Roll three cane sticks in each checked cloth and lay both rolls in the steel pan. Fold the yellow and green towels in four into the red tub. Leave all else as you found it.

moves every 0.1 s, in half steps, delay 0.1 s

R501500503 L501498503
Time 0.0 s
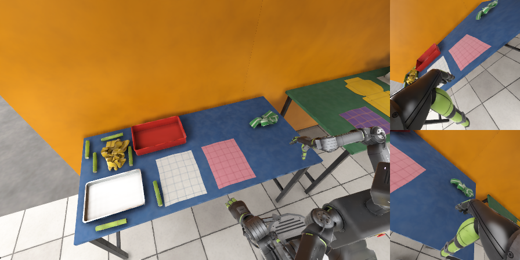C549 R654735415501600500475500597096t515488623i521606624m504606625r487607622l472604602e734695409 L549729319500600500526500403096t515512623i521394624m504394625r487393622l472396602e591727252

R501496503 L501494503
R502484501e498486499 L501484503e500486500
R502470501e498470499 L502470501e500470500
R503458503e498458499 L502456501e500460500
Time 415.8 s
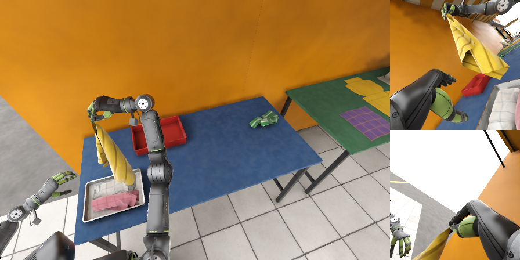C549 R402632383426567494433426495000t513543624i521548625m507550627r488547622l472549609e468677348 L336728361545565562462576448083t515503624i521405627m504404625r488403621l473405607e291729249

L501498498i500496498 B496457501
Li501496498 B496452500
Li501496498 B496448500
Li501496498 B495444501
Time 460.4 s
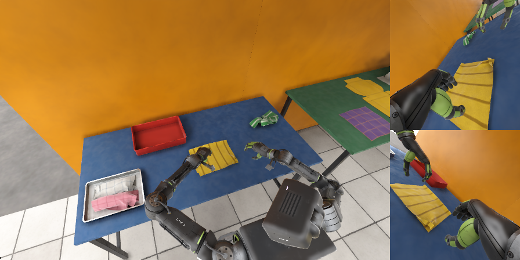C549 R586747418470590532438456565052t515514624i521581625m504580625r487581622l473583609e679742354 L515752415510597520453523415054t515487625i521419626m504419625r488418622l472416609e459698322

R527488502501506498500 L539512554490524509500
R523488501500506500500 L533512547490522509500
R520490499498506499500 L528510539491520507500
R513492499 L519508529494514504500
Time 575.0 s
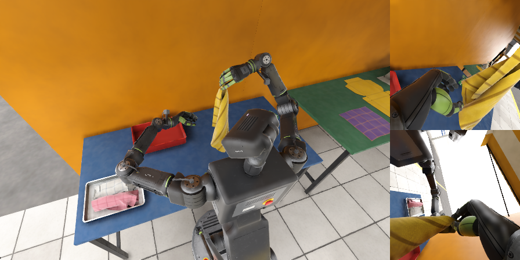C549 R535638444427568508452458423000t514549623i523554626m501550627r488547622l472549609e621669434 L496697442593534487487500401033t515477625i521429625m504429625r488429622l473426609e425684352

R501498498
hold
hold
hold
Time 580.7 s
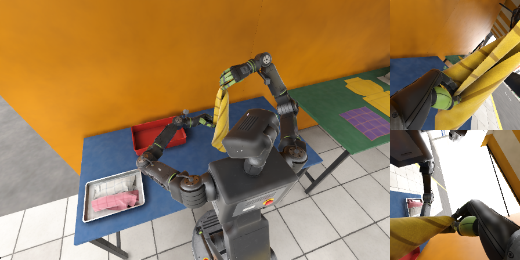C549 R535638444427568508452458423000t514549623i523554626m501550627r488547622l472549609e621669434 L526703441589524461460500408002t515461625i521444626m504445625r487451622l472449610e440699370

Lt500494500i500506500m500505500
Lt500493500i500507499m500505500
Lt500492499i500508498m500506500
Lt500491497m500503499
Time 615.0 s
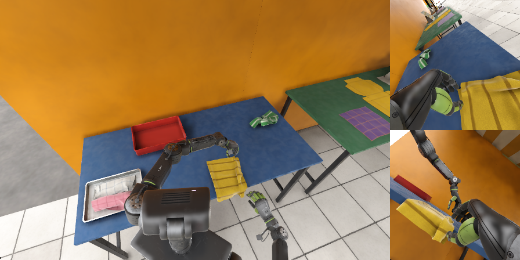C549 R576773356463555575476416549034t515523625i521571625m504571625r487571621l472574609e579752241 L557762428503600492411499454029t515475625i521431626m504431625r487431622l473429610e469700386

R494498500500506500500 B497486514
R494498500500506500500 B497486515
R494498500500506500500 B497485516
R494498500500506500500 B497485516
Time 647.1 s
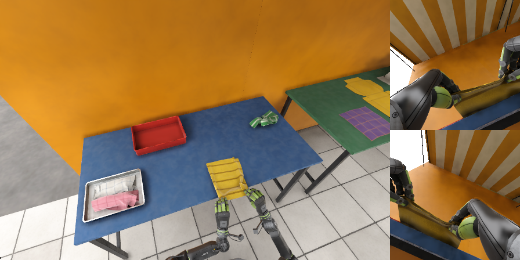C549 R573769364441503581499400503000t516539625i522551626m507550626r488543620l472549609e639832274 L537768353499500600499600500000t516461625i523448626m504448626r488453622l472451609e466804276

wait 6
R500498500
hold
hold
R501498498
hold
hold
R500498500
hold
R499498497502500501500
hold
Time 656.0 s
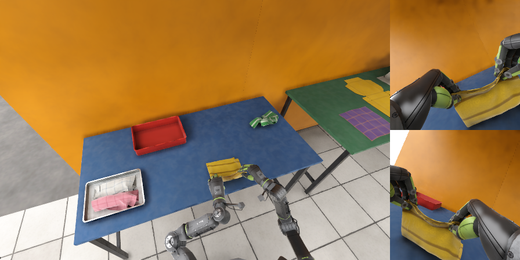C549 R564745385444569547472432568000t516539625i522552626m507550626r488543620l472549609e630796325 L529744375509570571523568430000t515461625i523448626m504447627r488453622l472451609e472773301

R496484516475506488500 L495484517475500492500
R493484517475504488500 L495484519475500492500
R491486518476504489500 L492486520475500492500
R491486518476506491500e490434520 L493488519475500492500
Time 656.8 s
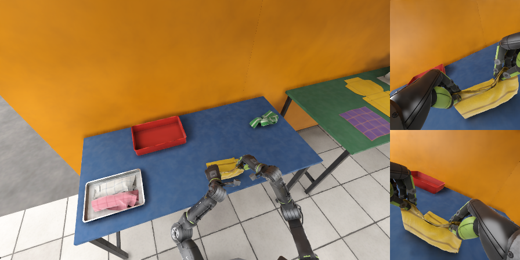C549 R562741392460589522470465589000t516539624i522552626m507550626r488543620l472549609e628767335 L527740382519590540529534410000t515461625i523448626m504447627r488453622l472451609e480760309

hold
R501498498500500500500
R501498498 L501498498
hold
hold
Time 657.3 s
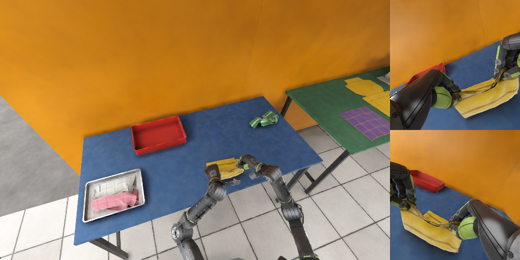C549 R562741392460589521470466589000t516539624i522552626m507550626r488543620l472549609e628766335 L527740382519590540530533411000t515461625i523448626m504447627r488453622l472451609e481759309

hold
R500496496 L501496496
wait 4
R501494498 L501494498
R501486498e498490499 L501488498e498488499
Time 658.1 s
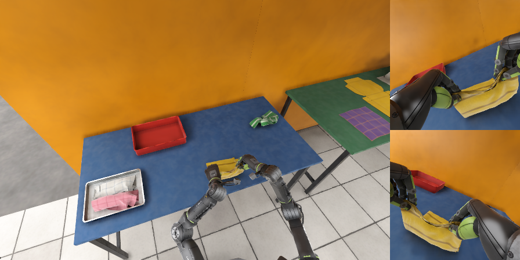C549 R562740392460589521470466589000t516539624i522552626m507550626r488543620l472549609e628766335 L527740382519590540530534411000t515461625i523448626m504447627r488453622l472451609e481759309

R501476498e500478500 L501476498e496478499
R501466498e500470500 L501466498e498470499
R501460498e497462501 L501460498e502464501
R501450498e497456501 L501452498e504458501
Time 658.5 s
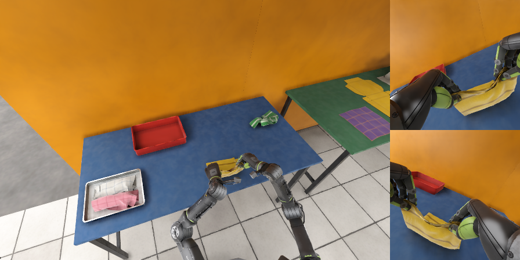C549 R562736392460589521470466589000t516539624i522552626m507550626r488543620l472549609e628762335 L527736382519590540530534411000t515461625i523448626m504447627r488453622l472451609e481755309

R501458496e498462499 L501458496e502464501
R501462496e500464500 L501460496e500464500
R501464498e500464500 L501462498e500464500
R501460498e500462500 L499462497e500464500
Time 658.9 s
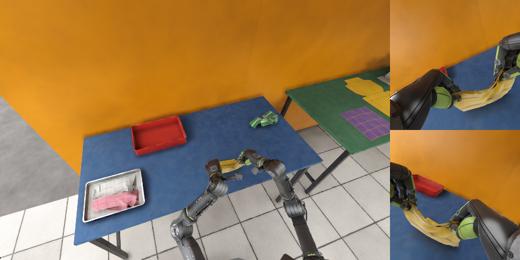C549 R562726392460589521470466589000t516539624i522552626m507550626r488543620l472549609e627751336 L527725381519589540530534411000t515461625i523448626m504447627r488453622l472451609e481744309

R501460498e500464500 L501462498e501466498
R501462498e500464500 L501462498e500464500
R501464498e500466500 L501462498e500464500
R501462498e498464499 L501460498e500464500
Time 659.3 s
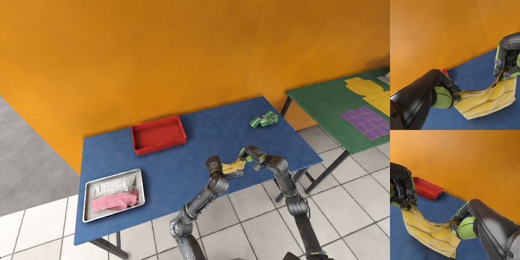C549 R562718392460589521470466589000t516539624i522552626m507550626r488543620l472549609e627743336 L527718382519590540530534411000t515461625i523448626m504447627r488453622l472451609e481736309

R501458498e498460499 L501458498e500462500
R501454498e500458500 L501456498e500458500
R501460496e500464500 L501462498e500464500
R501464496e500466500 L501464496e500468500
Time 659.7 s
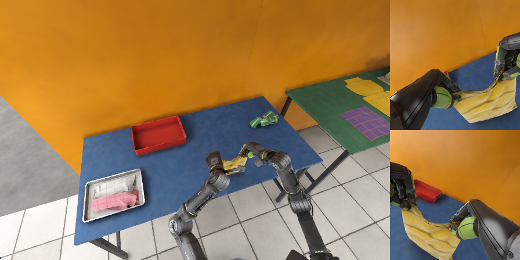C549 R562709392460589521470466589000t516539624i522552626m507550626r488543620l472549609e627734336 L527709382519590540530534411000t515461625i523448626m504447627r488453622l472451609e481727309

R501464498e500464500 L501462496e500466500
R501460498e500462500 L501458498e500462500
R501460498e500462500 L501460498e500464500
R501460498e498462499 L501460498e500464500
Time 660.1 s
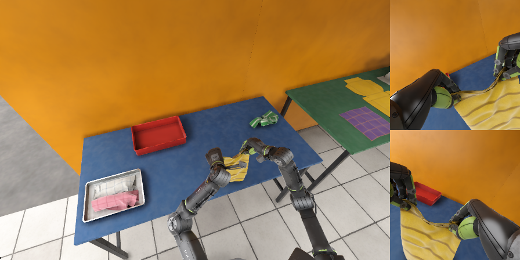C549 R562702392460589521470466589000t516539624i522552626m507550626r488543620l472549609e627728336 L527702382519589540530534411000t515461625i523448626m504447627r488453622l472451609e481721309

R501454498e498458499 L501456498e500460500
R501454496e500456500 L501454498e500458500
R501454496e500456500 L500454496e500458500
R501454498e500456500 L501454496e500458500
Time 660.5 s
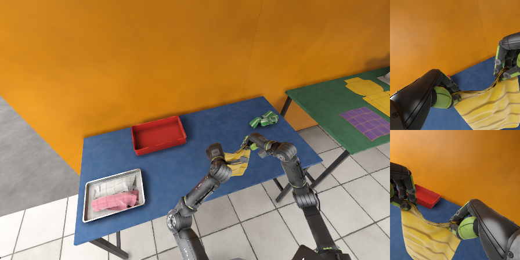C549 R562692392460589521470466589000t516539624i522552626m507550626r488543620l472549609e628717336 L527692382519590540530534411000t515461625i523448626m504447627r488453622l472451609e481710309

R501458498e500460500 L501458498e498460499
R501466496e500468500 L501466498e499466497
R501476496e501478498 L499476497e496478499
R501486498e501490498 L501488498
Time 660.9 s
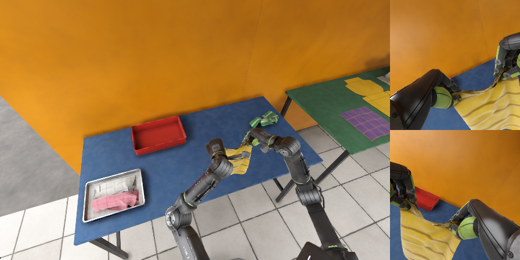C549 R562684392460589521470466589000t516539624i522552626m507550626r488543620l472549609e628709335 L527684382519590540530534411000t515461625i523448626m504447627r488453622l472451609e481702309

Re500496500
hold
L501494496
hold
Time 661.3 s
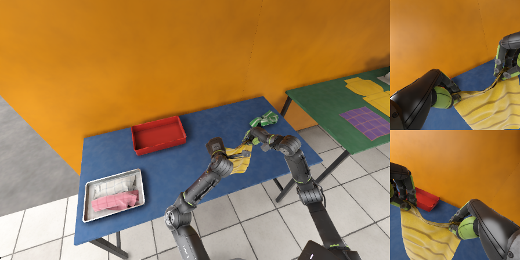C549 R562684392460589521470466589000t516539624i522552626m507550626r488543620l472549609e628709335 L527683382519590540530534411000t515461625i523448626m504447627r488453622l472451609e481702309

hold
hold
hold
hold
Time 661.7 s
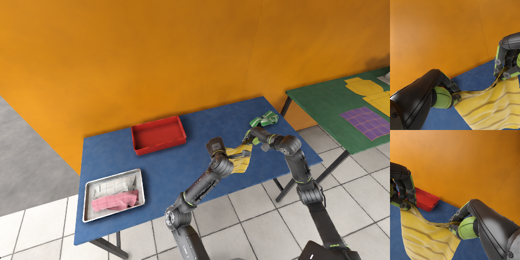C549 R562684392460589521470466589000t516539624i522552626m507550626r488543620l472549609e628709335 L527683382519590540530534411000t515461625i523448626m504447627r488453622l472451609e481702309

hold
hold
hold
hold
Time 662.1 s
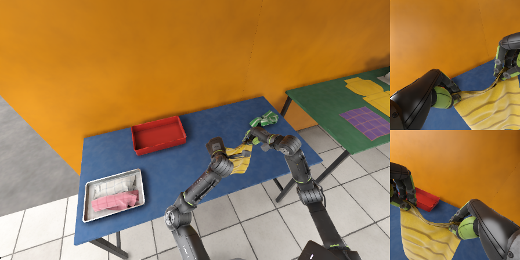C549 R562684392460589521470466589000t516539624i522552626m507550626r488543620l472549609e628709335 L527683382519590540530534411000t515461625i523448626m504447627r488453622l472451609e481702309

hold
hold
B503502501
B509507502
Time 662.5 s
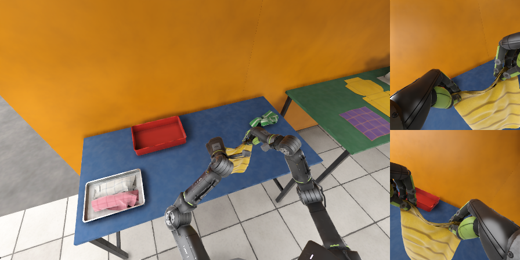C549 R562683392460589521470466589000t516539624i522552626m507550626r488543620l472549609e627709336 L527683382519590540530534411000t515461625i523448626m504447627r488453622l472451609e480702309

B516513503
B522518505
L490502503 B529523506
R494498498 B535528507
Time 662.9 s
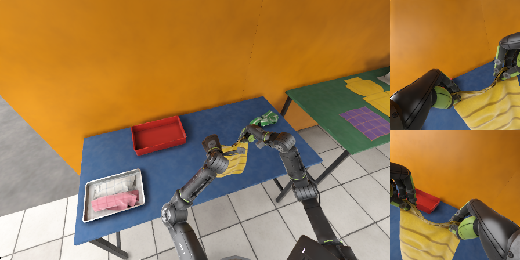C549 R556683397460589521470466589000t516539624i522552626m507550626r488543620l472549609e621709341 L521683386519590540531534411000t515461625i523448626m504447627r488453622l472451609e474702314

B539532508
B543536510
B547539511
B550541511
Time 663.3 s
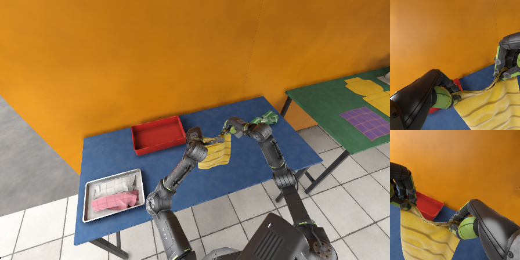C549 R535684411459589520467466588000t516539624i522552626m507550626r488543620l472549609e602709356 L500683399518590541533534412000t515461625i523448626m504447627r488453622l472451609e456702325

B553542511
B554544512
B554544512
B554544511
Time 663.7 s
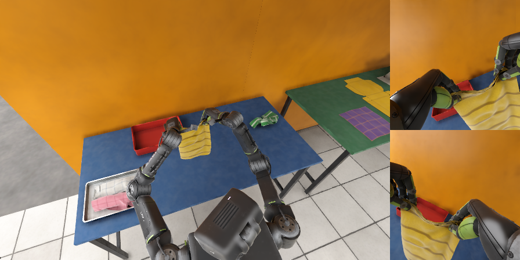C549 R507684429459589518464466587000t516539624i522552626m507550626r488543620l472549609e576709377 L473683416516590541536534413000t515461625i523448626m504447627r488453622l472451609e431702341

B553543511
B550541511
B547539511
B544536510
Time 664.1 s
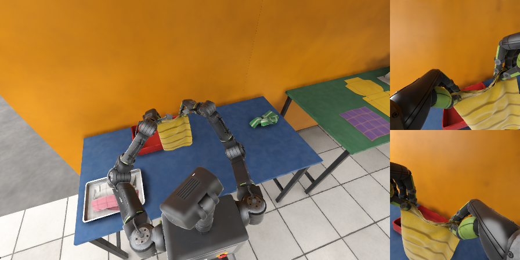C549 R477684446458589517461466586000t516539624i522552626m507550626r488543620l472549609e549709396 L444683432515590542539534414000t515461625i523448626m504447627r488453622l472451609e405702355

B540532508
B534527507
B528523506
B523519505
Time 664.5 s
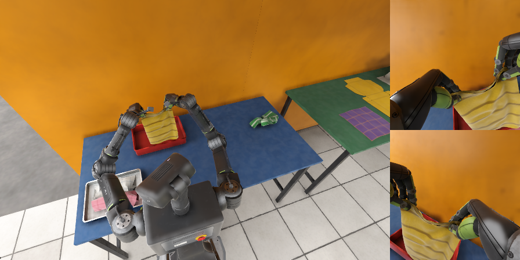C549 R454684459458589516459466585000t516539624i522552626m507550626r488543620l472549609e528709411 L421683444514590542541533415000t515461625i523448626m504447627r488453622l472451609e385702366

B516513504
B510508502
hold
hold
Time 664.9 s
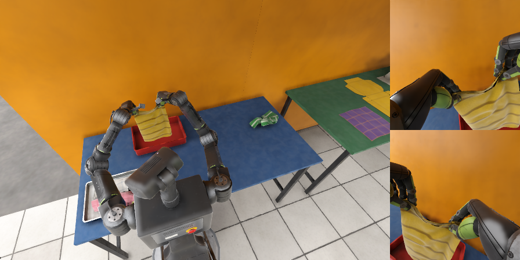C549 R444684464458589515458466584000t516539624i522552626m507550626r488543620l472549609e518709417 L411683448514589543542534416000t515461625i523448626m504447627r488453622l472451609e376702370

hold
hold
hold
hold
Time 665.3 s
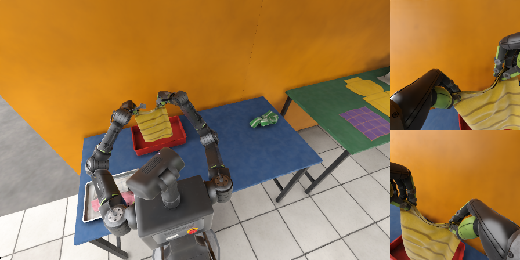C549 R446683463458589516458465584000t516539624i522552626m507550626r488543620l472549609e518709417 L413683448513589543542534416000t515461625i523448626m504447627r488453622l472451609e376702370

hold
hold
hold
hold
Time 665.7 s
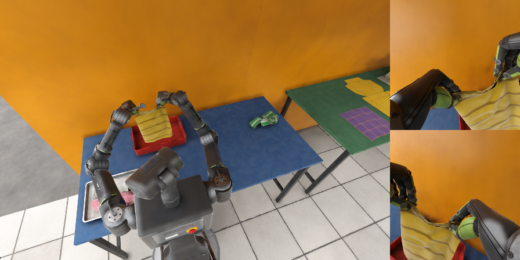C549 R445684464458589515458466584000t516539624i522552626m507550626r488543620l472549609e518709417 L412683448513590542542534416000t515461625i523448626m504447627r488453622l472451609e376702370

L501498498
hold
hold
hold
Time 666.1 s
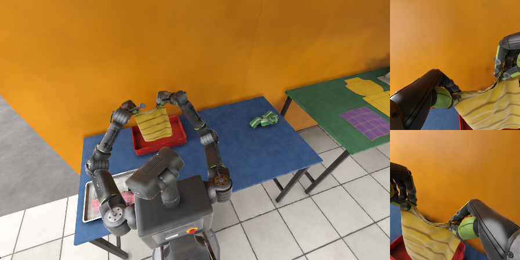C549 R445684464458589515458466584000t516539624i522552626m507550626r488543620l472549609e518709417 L412683448513590542542534416000t515461625i523448626m504447627r488453622l472451609e376702370

hold
hold
hold
hold
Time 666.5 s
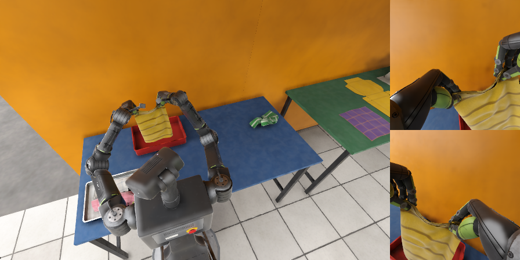C549 R445684464458589515458466584000t516539624i522552626m507550626r488543620l472549609e518709417 L412683448513590542542534416000t515461625i523448626m504447627r488453622l472451609e376702370

hold
hold
hold
hold
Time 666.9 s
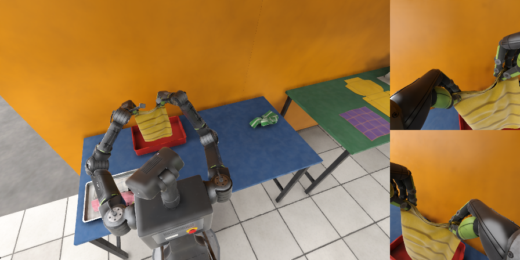C549 R445684464458589515458466584000t516539624i522552626m507550626r488543620l472549609e518709417 L412683448513590542542534416000t515461625i523448626m504447627r488453622l472451609e376702370

hold
hold
hold
R501508498500504500500 L499506504500504500500
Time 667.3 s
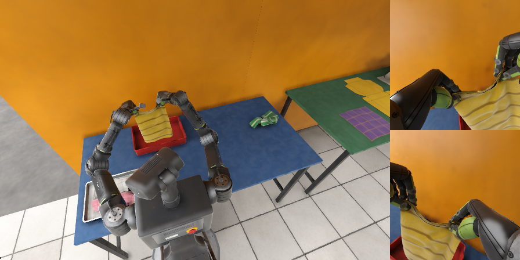C549 R445684464458589515458466584000t516539624i522552626m507550626r488543620l472549609e518709417 L412683448513590542542534416000t515461625i523448626m504447627r488453622l472451609e376702370

R503520499500508500500 L498514510500508500500
R502526501500510500500 L495520513500510500500
R502526501500510500500 L495520513502510501500
R501526503500510500500 L495522513502510501500
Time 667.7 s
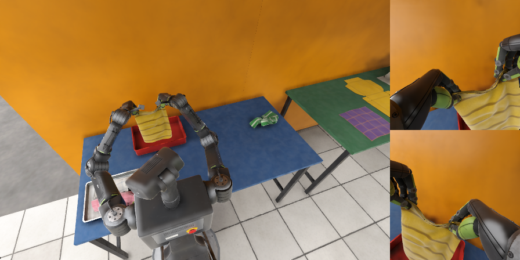C549 R445688464459589518463466586000t516539624i522552626m507550626r488543620l472549609e519712416 L411687451516590542537534414000t515461625i523448626m504447627r488453622l472451609e375704369

R501524503500510500500 L498520512500512500500
R501524503500510500500 L498522510500512500500
R499526504500510500500 L498522510500510500500
R499528504 L496524509
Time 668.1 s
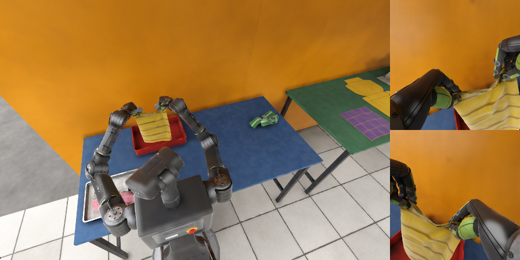C549 R445695466460589521470466589000t516539624i522552626m507550626r488543620l472549609e519717415 L410693454519590540529534411000t515461625i523448626m504447627r488453622l472451609e374709368

R499528504500502500500 L497526507
R500526506 L500528506
R499526508 L500528506
R498526510 L499526508
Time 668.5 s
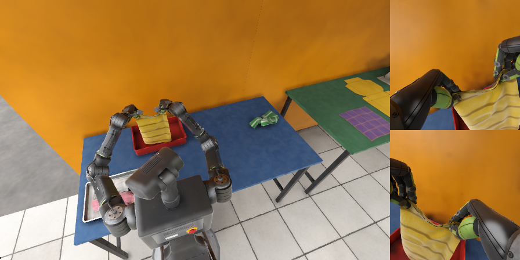C549 R444701467460589522471466589000t516539624i522552626m507550626r488543620l472549609e520721414 L410698456520589540529534410000t515461625i523448626m504447627r488453622l472451609e374713367

R498526512 L498526510
R496522516 L497520514502500501500
R495518517502502501500 L495518517
R493516519 L494516521504500501500
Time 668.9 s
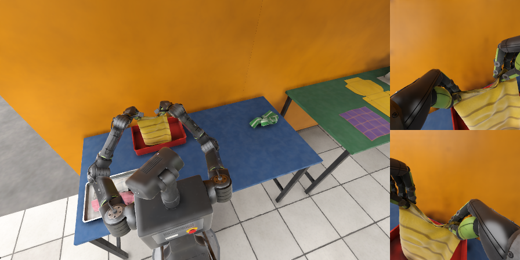C549 R443707471460589522472465589000t516539624i522552626m507550626r488543620l472549609e520724413 L409705460519589541529535411000t515461625i523448626m504447627r488453622l472451609e374716366

R493518523502500501500 L493516523
R492518525504500501500 L492518525504500501500
R492518525506500502500 L492520525504500500500
R492520527506500502500 L492520525504500500500
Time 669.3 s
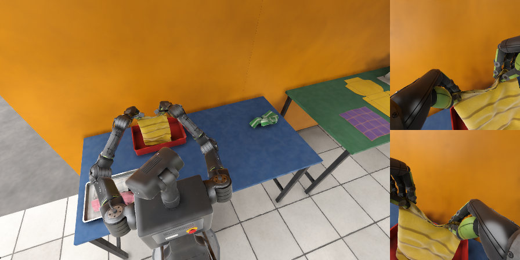C549 R442711476460589524472464589000t516539624i522552626m507550626r488543620l472549609e519725413 L407708465519589543528537411000t515461625i523448626m504447627r488453622l472451609e375718367

R492522527506500502500 L492520527506500502500
R492524525506500502500 L494522528506500502500
R492524525506500502500 L494524526506500502500
R492524525506500502500 L492526525507500503500
